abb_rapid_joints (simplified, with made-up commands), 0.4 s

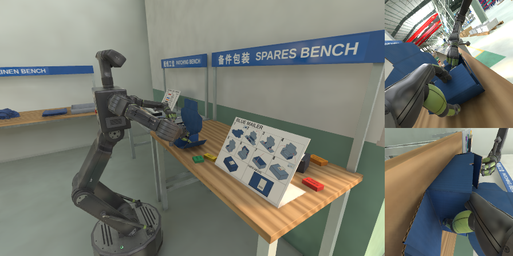R joints 57 60 -88 113 34 -17 -24, 490 -151 30, 73 2 -68, 0 100 3, 0, tips 16 41 124, 23 53 125, 7 52 125, -10 43 56, -22 42 50. L joints 64 49 -76 79 143 -62 -89, 480 138 93, -2 -50 -87, 4 87 -50, 63, tips 15 -8 125, 24 -85 125, 6 -86 125, -10 -40 66, -21 -39 60. Torso joints 453. Base. Camera -119 -1263 543, 47 83 -31, 86 -50 -3
T_ROB_R: MoveAbsJ [57.4,59.7,-87.9,112.9,33.5,-17.3,-24.5], v10, fine, tool0;
T_ROB_R: g_MoveTo 0.0;
T_ROB_R: Set_thumb [15.6,41.0,124.4];
T_ROB_R: Set_index [23.0,53.4,124.8];
T_ROB_R: Set_middle [6.7,52.4,124.7];
T_ROB_R: Set_ring [-10.1,42.9,55.7];
T_ROB_R: Set_little [-22.0,41.9,50.4];
T_ROB_L: MoveAbsJ [63.7,49.1,-76.3,78.7,143.4,-62.4,-89.2], v10, fine, tool0;
T_ROB_L: g_MoveTo 62.7;
T_ROB_L: Set_thumb [14.7,-7.8,124.5];
T_ROB_L: Set_index [23.8,-85.3,125.1];
T_ROB_L: Set_middle [6.4,-85.5,125.3];
T_ROB_L: Set_ring [-9.7,-40.1,66.1];
T_ROB_L: Set_little [-20.9,-38.9,59.6];
Set_torso [452.7];
Set_base [0.0,0.0,0.0];

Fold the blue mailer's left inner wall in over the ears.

T_ROB_R: MoveAbsJ [55.5,59.7,-86.5,112.6,31.2,-17.0,-23.9], v20, fine, tool0;
T_ROB_R: g_MoveTo 0.5;
T_ROB_R: Set_thumb [19.5,74.0,107.3];
T_ROB_R: Set_index [21.5,42.9,120.6];
T_ROB_R: Set_middle [3.7,31.4,109.7];
T_ROB_R: Set_ring [-10.4,42.3,55.9];
T_ROB_R: Set_little [-21.3,41.1,51.1];
T_ROB_L: MoveAbsJ [64.8,44.5,-78.7,82.4,136.8,-55.1,-82.5], v150, fine, tool0;
T_ROB_L: g_MoveTo 62.8;
T_ROB_L: Set_thumb [14.8,-7.7,124.5];
T_ROB_L: Set_index [23.7,-85.6,125.0];
T_ROB_L: Set_middle [6.4,-85.1,125.3];
T_ROB_L: Set_ring [-9.8,-40.3,65.8];
T_ROB_L: Set_little [-20.7,-38.8,59.6];
Set_base [0.1,0.0,0.0];
